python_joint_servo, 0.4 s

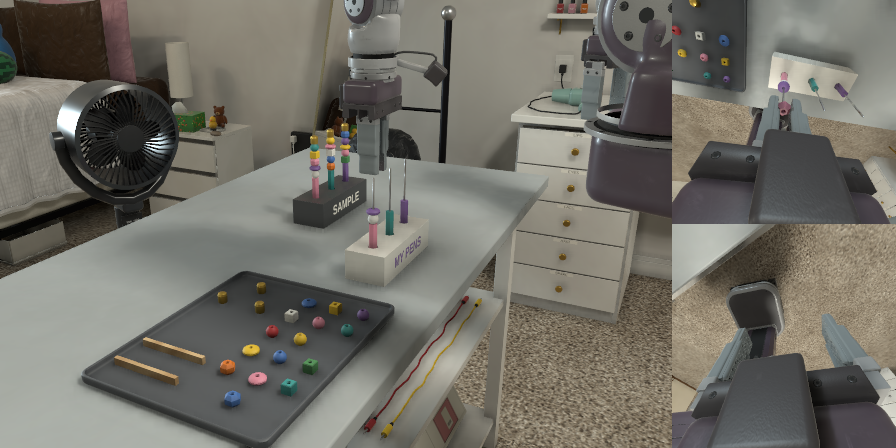R joints 18 4 27 125 0 24 -18, 313 -270 997, 0 0 -100, 0 -100 0, 94. L joints -4 35 8 107 0 31 22, 452 165 960, 0 0 -100, 31 -95 0, 16. Torso joints 754. Base. Camera -163 826 1206, 68 -65 -35, -69 -72 -1
right.servo_j([0.312, 0.071, 0.470, 2.180, 0.001, 0.422, -0.313])
right.gripper.move(0.094)
left.servo_j([-0.061, 0.614, 0.134, 1.862, -0.005, 0.535, 0.380])
left.gripper.move(0.016)
torso.move(0.754)
base.move(0.000, 0.000, 0.000)

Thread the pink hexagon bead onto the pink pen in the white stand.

left.servo_j([-0.062, 0.631, 0.147, 1.860, -0.006, 0.508, 0.380])
left.gripper.move(0.014)
